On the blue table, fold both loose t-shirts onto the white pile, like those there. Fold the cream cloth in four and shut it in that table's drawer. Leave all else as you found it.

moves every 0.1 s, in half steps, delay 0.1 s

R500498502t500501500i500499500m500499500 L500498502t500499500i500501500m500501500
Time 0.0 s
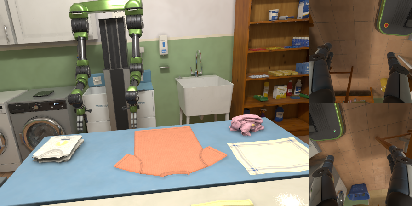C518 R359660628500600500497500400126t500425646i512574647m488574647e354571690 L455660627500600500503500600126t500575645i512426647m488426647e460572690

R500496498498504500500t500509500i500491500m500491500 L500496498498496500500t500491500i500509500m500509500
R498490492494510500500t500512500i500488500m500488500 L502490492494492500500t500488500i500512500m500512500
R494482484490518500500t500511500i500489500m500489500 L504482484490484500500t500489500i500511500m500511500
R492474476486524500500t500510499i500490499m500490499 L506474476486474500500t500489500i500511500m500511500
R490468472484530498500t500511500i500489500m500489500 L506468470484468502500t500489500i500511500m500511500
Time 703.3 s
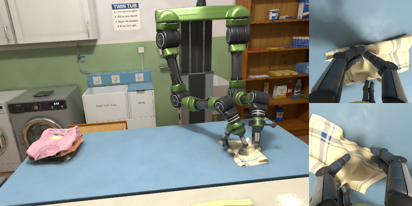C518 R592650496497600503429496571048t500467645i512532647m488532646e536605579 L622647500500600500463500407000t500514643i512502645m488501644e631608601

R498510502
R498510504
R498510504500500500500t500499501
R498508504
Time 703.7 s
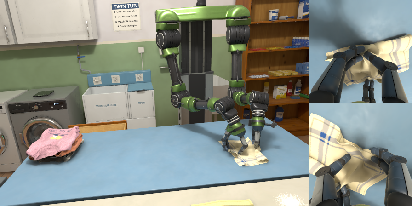C518 R592650496497600502429497571047t500468645i512532647m488532646e536605580 L622647500500600500463500407000t500514643i512502645m488501644e631608601

Rt500498501
Rt500498501
hold
R498506504t500497501
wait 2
Rt500504501i500495500m500495500
R498508504
Rt500505500
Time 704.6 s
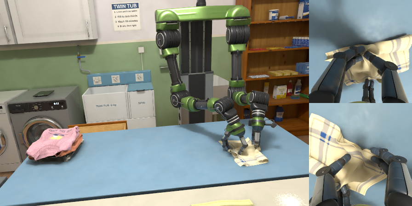C518 R592650496498600502429497571045t500469646i512530647m488530646e535605580 L622647500500600500463500407000t500514643i512502645m488501644e631608601

Rt500505500i500495500m500495500
R495508506t500505500i500495500m500495500
Rt500505500i500495500
Rt500505500i500495500m500495500
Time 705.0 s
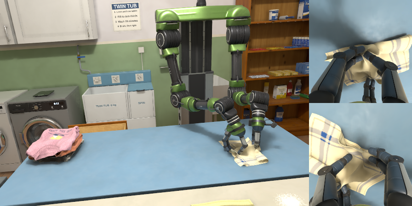C518 R592650495498600501429498571035t500473645i512525647m488525646e535605580 L622647500500600500463500407000t500514643i512502645m488501644e631608601

Rt500505500i500495500m500495500
Rt500505500i500495500
Rt500505500i500495500m500495500
Ri500495500m500495500
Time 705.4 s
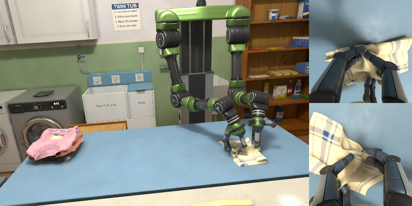C518 R592650495498600502429497571025t500477645i512519647m488520646e535605580 L622647500500600500463500407000t500514643i512502645m488501644e631608601

Rt500504500i500495500m500495500
Rt500499500i500495500m500495500
Ri500495500m500495500
Ri500495500m500495500
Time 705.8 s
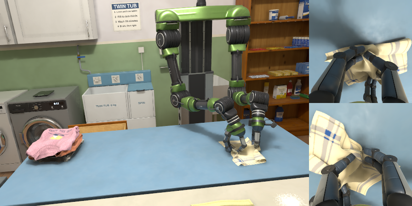C518 R592650496498600502429497571018t500478645i512513647m488514647e535605580 L621647500500600500463500407000t500514643i512502645m488501644e631608601

Ri500495500m500495500
Ri500495500m500495500
Rt500499501i500495500m500495500
Ri500495500m500495500
Ri500494500m500495500
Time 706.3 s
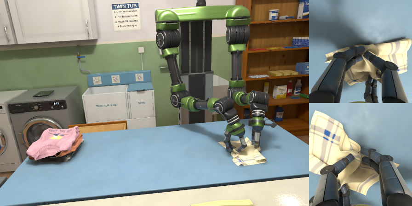C518 R592650496498600502429497571013t500478645i512507647m488509647e536605580 L621647500500600500463500407000t500514643i512502645m488501644e631608601

Ri500494500m500495500
Rm500495500
Rt500499500m500494499
Rt500504499i500496498m500496498
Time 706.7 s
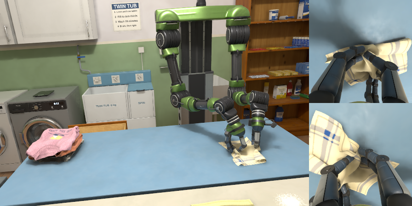C518 R592650496498600502429497571008t500478645i512502647m488505647e535605580 L621647500500600500463500407000t500514643i512502645m488501644e631608601

Rt500515495i500488494m500490495
Rt500524490i500482490m500484491
Rt500525488i500482489m500483490
Rt500523489i500483490
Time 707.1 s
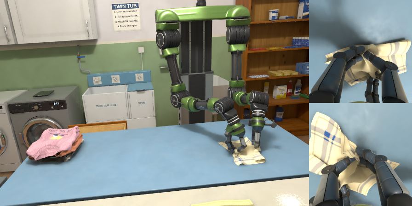C518 R592651496498600502429497571000t500483643i512497645m488498644e536605580 L621647500500600500463500407000t500514643i512502645m488501644e631608601

R498504502
R498506502
hold
hold
hold
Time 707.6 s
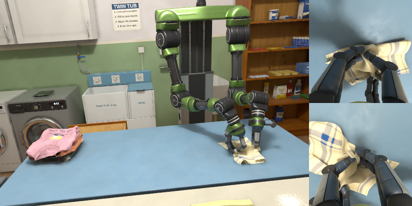C518 R592651496498600502429497571000t500483643i512497645m488498644e536605580 L621647500500600500463500407000t500514643i512502645m488501644e631608601

hold
R496508504
hold
R496506504
hold
hold
hold
hold
R498508502
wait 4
R496502504
R496498504
R496490504 L502498500
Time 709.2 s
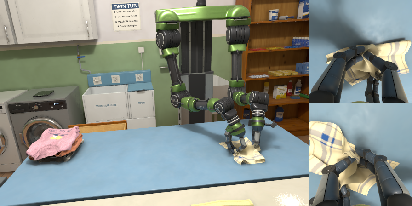C518 R592651496498600502429497571000t500483643i512497645m488498644e536605580 L621647500500600500463500407000t500514643i512502645m488501644e631608601

R495482506 L502498500
R497474506 L502496500
R497472506m500486492 L502494500
R496472504 L502490500
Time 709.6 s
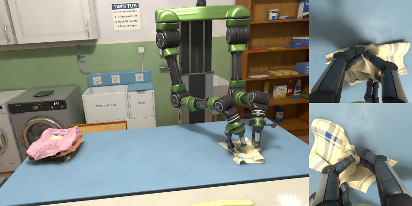C518 R592648496497600503429496571000t500484643i512497645m488498643e536605580 L622647500500600500463500407000t500514643i512502645m488501644e631608601

R496472502 L500486500
R496472502 L500482500
R496470502 L500478500
R496472502 L502476502
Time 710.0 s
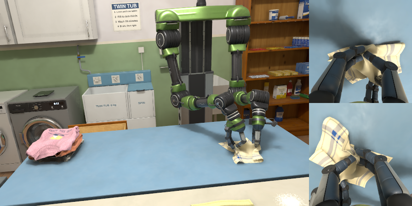C518 R592644496497600503429496571000t500484643i512497645m488497643e536605579 L621644499500600500463500407000t500514643i512502645m488501644e631608600

R496474504 L502474502
R498476502 L502472502
R498478502 L502472502
R498482502 L502476502
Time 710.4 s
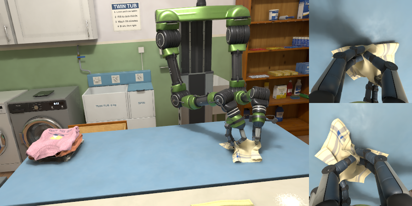C518 R592640497497600503429496571000t500484643i512497645m488497643e536604579 L621640499500600500463500407000t500514643i512502645m488501644e631608599

R496484502 L502480502
R496488502 L502484502
R496490502 L500488500
L500492500
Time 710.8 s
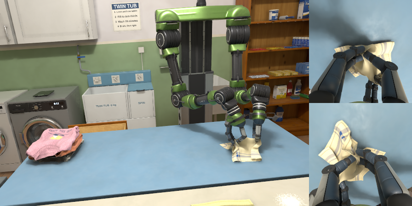C518 R592638497497600503429496571000t500484643i512497645m488497643e536604578 L622637499500600500463500407000t500514643i512502645m488501644e630608598

hold
hold
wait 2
R496490502 L500492504
R496480502 L496482504
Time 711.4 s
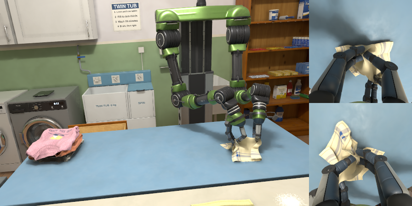C518 R592638497497600503429496571000t500484643i512497645m488497643e537604578 L621637499500600500463500407000t500514643i512502645m488501644e630608598

R494464499 L490468503
R490454499 L484458502
R486446498500502498500 L480452502
R482446500500504498500 L476450501500502500500
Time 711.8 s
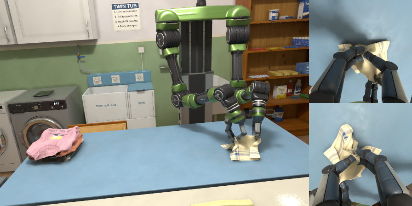C518 R591632496497600503429496571000t500484643i512497645m488498643e537604577 L620632499500600500463500407000t500514643i512502645m488501644e630608596

R476446499498506496500 L472450499500502502500
R470448499 L470450499
R466450498498506496500 L468452497502502504500
R464452498498506496500 L466452496
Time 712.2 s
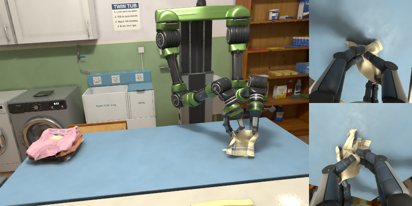C518 R587624496499600502431498573000t500484643i512497645m488498643e536604576 L616624499499600500462499407000t500514643i512502645m488501644e629607592

R464454498498506496500 L464452494502504504500
R462456498498506496500 L464454496
R462456498498506496500 L464454494500504504500
R460456496498508496500 L462456496
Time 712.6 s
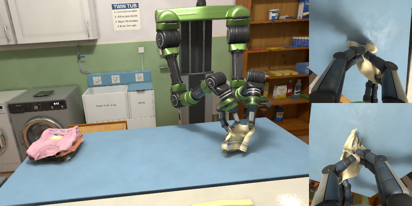C518 R582617495502600501434500575000t500484643i512497645m488498643e535604575 L610617498497600500461499408000t500514643i512502645m488501644e628605587

R460456494500508496500 L460456494500504504500
R458458493500510496500 L460460494
R462464494 L462466494500504504500
R466472494500508498500 L468472497
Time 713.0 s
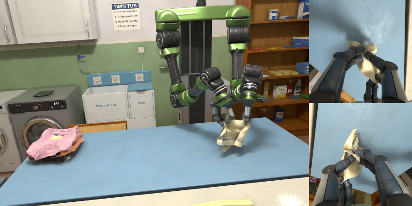C518 R575610494504600501437502578000t500484643i512497645m488498643e534603573 L604610497496600500459498409000t500514643i512502645m488501644e625604582

R474478497 L474478497
R482484498 L482482498
R488490501 L488490499
R494494501
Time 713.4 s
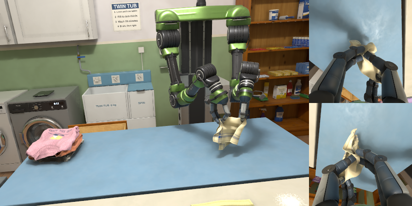C518 R571607493505600501439503579000t500484643i512497645m488498643e533603572 L600607496495600500458498409000t500514643i512502645m488501644e624603580

hold
L500498502
hold
hold
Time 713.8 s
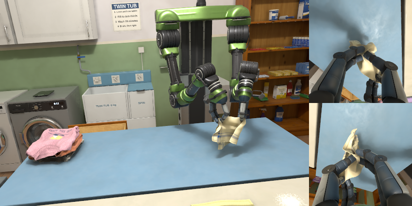C518 R571607493505600501439502579000t500484643i512497645m488498643e533603572 L599607496495600500458498409000t500514643i512502645m488501644e624603580

hold
R500498502500502498500
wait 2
R500500502500500500500
hold
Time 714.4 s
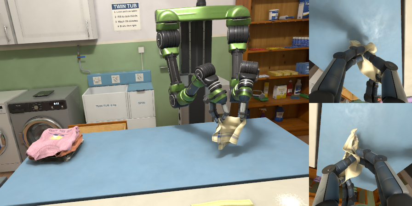C518 R571607493506600501440503580000t500484643i512497645m488498643e533603572 L599607496495600500458498409000t500514643i512502645m488501644e624603580

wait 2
R500498496 L500498496498502500500
R502498486 L502498486
R503500474 L503500474
R504502464 L504502464500502500500
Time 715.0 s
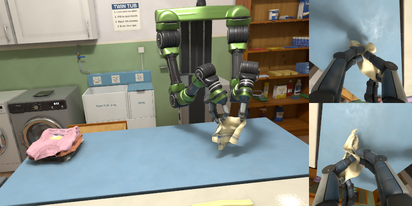C518 R571607491505600501440503580000t500484643i512497645m488498643e533602570 L600607494495600500458497409000t500514643i512502645m488501644e624602578

R505506458 L505504458
R503506456 L505506456498502500500
R503508456498498500500 L503506456498502500500
R503510458 L503508458498504500500
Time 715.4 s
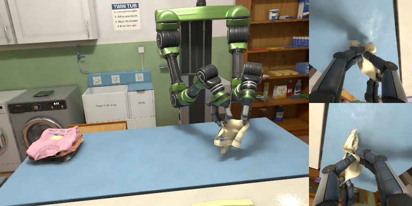C518 R572608484505600501440502580000t500484643i512497645m488498643e534600566 L600608487495600500457498410000t500514643i512502645m488501644e624600574

R505510458 L503510458
R505512458 L505512458
R505512458 L505512458498502500500
R503514458 L505512458498504500500
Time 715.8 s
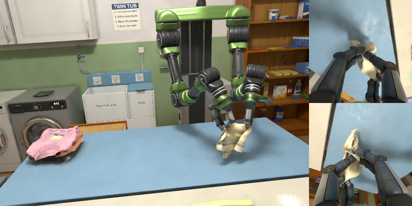C518 R572610477505600501439503579000t500484643i512497645m488498643e535598561 L601610479495600499455497411000t500514643i512502645m488501644e624598569

R502516460 L505514458
R503516458 L503516458
R502518460 L502518460
R504520462 L502520462
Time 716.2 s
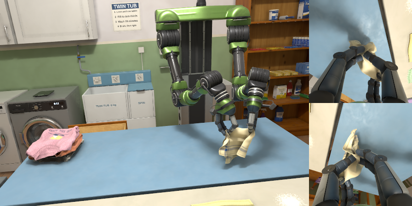C518 R573613470505600501439503579000t500484643i512497645m488498643e535596557 L601613472495600499454497411000t500514643i512502645m488501644e624596565

R503524470498500500500 L503524470
R502528482 L502528480496500500500
R500528502494500499500 L500528502494500499500
R498524522492500499500 L498524522492500499500
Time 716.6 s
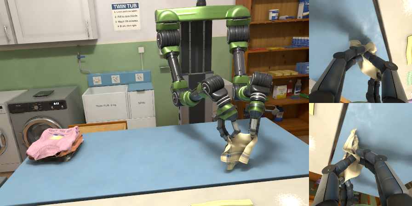C518 R573617466506600500439503579000t500484643i512497645m488498643e536595556 L602617468495600498454496411000t500514643i512502645m488501644e624595564

R498522538492500499500 L496522538492500499500
R497518544492500499500 L497520544492500499500
R497520546492500499500 L497520546492500499500
R497520544492500499500 L497520544492500499500
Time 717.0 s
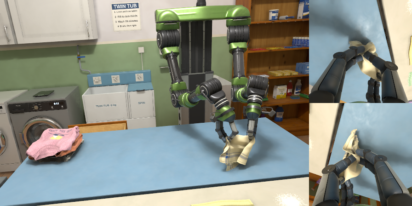C518 R573621472506600495439507579000t500484643i512497645m488498643e534600564 L601621474496600494454492412000t500514643i512502645m488501644e624600572

R495522544492500499500 L495522544492500499500
R495522544492500499500 L495522544492500499500
R497522544492500499500 L497522544492498501500
R497524544490500499500 L497524544492498501500
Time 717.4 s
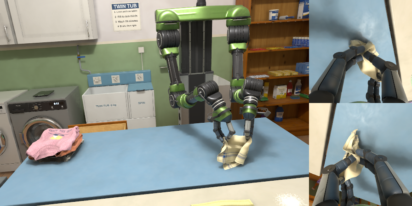C518 R572625478506599491439511578000t500484643i512497645m488498643e531603573 L601624481496599489454489412000t500514643i512502645m488501644e625603581

R497524544490500499500 L497526542492500499500
R497528542492500499500 L495528542492500499500
R498528540492500499500 L496528540490500499500
R496530538492500499500 L496530540490500499500
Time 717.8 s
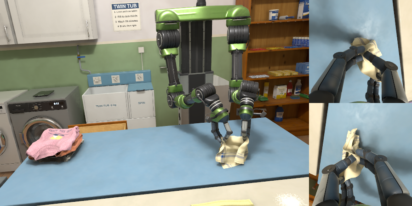C518 R572629485507599486439515578000t500484643i512497645m488498643e529606582 L600629487496599485454484412000t500514643i512502645m488501644e626606590

R496530538492500499500 L498530538492500499500
R498530538492500501500 L498530538492500499500
R498528540492500501500 L498530538492500499500
R498528540492500499500 L496530538492500499500
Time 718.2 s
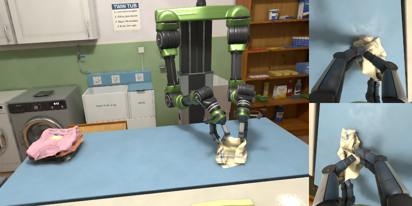C518 R571634490507598482439519577000t500484643i512497645m488498643e526608591 L600634493496598480454481413000t500514643i512502645m488501644e628608600

R496530540492500499500 L496530540492502499500
R496530538492500499500 L498530540492502499500
R498530538492500499500 L498530540492502499500
R498528540492500499500 L498528538492502499500
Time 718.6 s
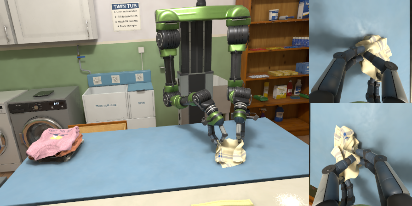C518 R571639496507597478439522576000t500484643i512497645m488498643e523609599 L599639498497597476453477415000t500514643i512502645m488501644e630609608

R498526540492498499500 L496528540492502499500
R495526542492498499500 L496526540492502499500
R497526542 L497526542494504499500
R497524542494498501500 L497524542494504497500
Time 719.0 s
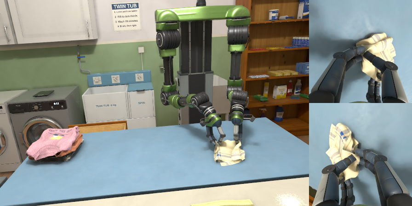C518 R570643502508596474439525575000t500484643i512497645m488498643e519609607 L599643504497596472452474416000t500514643i512502645m488501644e632609617

R497520544 L497522544496504498500
R495518544496496502500 L495518544496504498500
R495512542 L496512540
R496508536 L496506536498504500500
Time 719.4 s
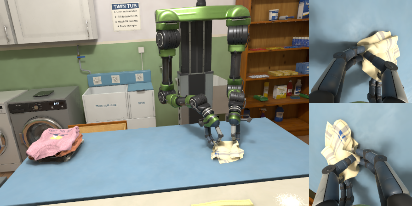C518 R570646509507596472437527573000t500484643i512497645m488498643e515608614 L598646511498595470450473418000t500514643i512502645m488501644e634608624

R497504528 L499504528
R500500520 L498502522
R500500514
hold
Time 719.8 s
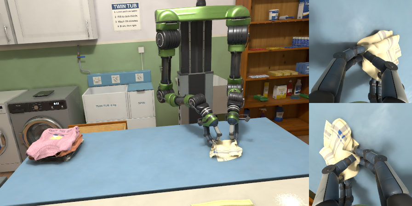C518 R570647512508596472437527573000t500484643i512497645m488498643e514608617 L598647515497595470449473419000t500514643i512502645m488501644e636608627

hold
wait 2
R496498502498498500500t500521490i500483490 L502498504t500479489i500517490
R494496501t500513494i500495495m500497497 L502496504t500487494i500506495m500503497
R494496503498498502500t500497500i500516501m500517502 L501496506t500504500i500484501m500484502
